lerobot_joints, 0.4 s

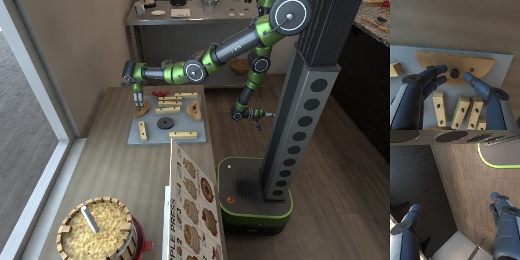R joints -10 -8 28 7 -109 10, -72 -236 588, -75 -13 -64, 65 -7 -75, 126, tips 0 -75 146, 12 74 147, -12 74 147. L joints -19 45 36 39 -67 104, 678 -56 837, 0 0 -100, 11 -99 0, 30, tips 0 24 146, 12 -23 147, -12 -23 147. Torso joints 647. Base. Camera 309 999 1604, 6 -74 -67, -100 -7 0
{"right_j1.pos": -9.7, "right_j2.pos": -8.4, "right_j3.pos": 28.1, "right_j4.pos": 6.7, "right_j5.pos": -108.9, "right_j6.pos": 10.3, "right_grip.pos": 100, "right_thumb_x.pos": 0.0, "right_thumb_y.pos": -74.9, "right_thumb_z.pos": 145.6, "right_index_x.pos": 11.5, "right_index_y.pos": 73.7, "right_index_z.pos": 146.7, "right_middle_x.pos": -11.5, "right_middle_y.pos": 73.7, "right_middle_z.pos": 146.7, "left_j1.pos": -19.2, "left_j2.pos": 44.9, "left_j3.pos": 36.5, "left_j4.pos": 39.1, "left_j5.pos": -67.3, "left_j6.pos": 104.3, "left_grip.pos": 23, "left_thumb_x.pos": 0.0, "left_thumb_y.pos": 24.0, "left_thumb_z.pos": 145.7, "left_index_x.pos": 11.5, "left_index_y.pos": -22.7, "left_index_z.pos": 146.9, "left_middle_x.pos": -11.5, "left_middle_y.pos": -22.7, "left_middle_z.pos": 146.9, "t1.pos": 647.5, "forward.pos": 0.0, "left.pos": 0.0, "turn_left.pos": 0.0}

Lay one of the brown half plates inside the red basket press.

{"right_j1.pos": -9.7, "right_j2.pos": -8.4, "right_j3.pos": 28.1, "right_j4.pos": 6.7, "right_j5.pos": -108.9, "right_j6.pos": 10.3, "right_grip.pos": 100, "right_thumb_x.pos": 0.0, "right_thumb_y.pos": -74.8, "right_thumb_z.pos": 145.6, "right_index_x.pos": 11.5, "right_index_y.pos": 73.6, "right_index_z.pos": 146.8, "right_middle_x.pos": -11.5, "right_middle_y.pos": 73.6, "right_middle_z.pos": 146.8, "left_j1.pos": -19.3, "left_j2.pos": 45.8, "left_j3.pos": 33.0, "left_j4.pos": 39.8, "left_j5.pos": -65.3, "left_j6.pos": 102.4, "left_grip.pos": 23, "left_thumb_x.pos": 0.0, "left_thumb_y.pos": 23.5, "left_thumb_z.pos": 145.7, "left_index_x.pos": 11.5, "left_index_y.pos": -22.2, "left_index_z.pos": 146.3, "left_middle_x.pos": -11.5, "left_middle_y.pos": -22.2, "left_middle_z.pos": 146.3, "t1.pos": 647.5, "forward.pos": 0.2, "left.pos": 0.0, "turn_left.pos": 0.0}
